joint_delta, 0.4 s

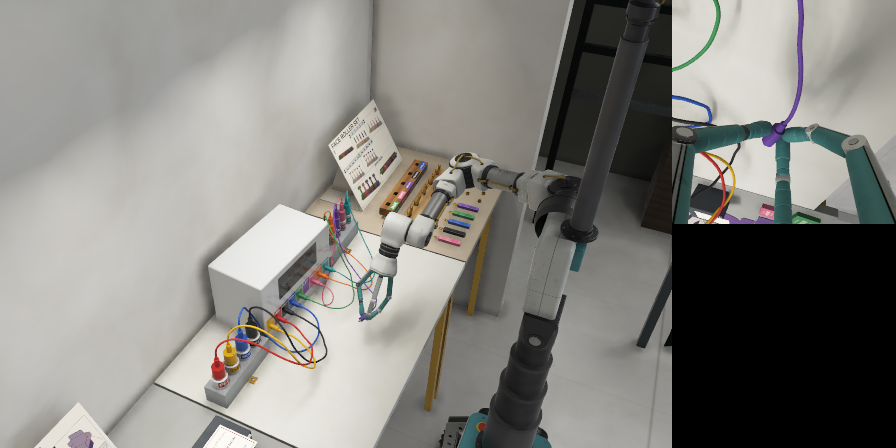R joints 74 31 -92 120 67 -60 -74, 481 114 945, 8 47 -88, -96 26 5, 6, tips 0 -20 198, 3 2 199, -4 1 200. Torso joints 431. Base. Camera -20 1346 2341, 35 -71 -62, -90 -44 0

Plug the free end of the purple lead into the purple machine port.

R477488512534353422779522t500520494i471483484m530484483 B500500500
